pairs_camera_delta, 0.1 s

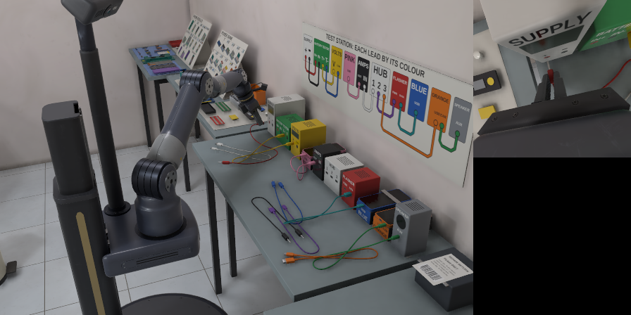R 97 -151 2042, 44 74 51, 33 40 -86, 10. Base. Camera 1638, -4 -89 -45

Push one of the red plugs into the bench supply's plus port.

position x=+1 y=+0 z=+0 grip=-10 | base forward=+0 left=+0 turn_left=+0.0
